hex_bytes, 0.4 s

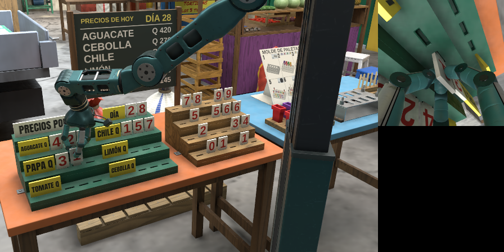R -360 594 1161, -18 97 -17, -51 -24 -82, 2, tips 0 -7 151, 12 7 152, -5 3 151. Base. Camera 709, 1 39 92, 100 -2 0

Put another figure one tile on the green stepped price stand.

8067E6873800800800FA1800800800800800800800800800800800800
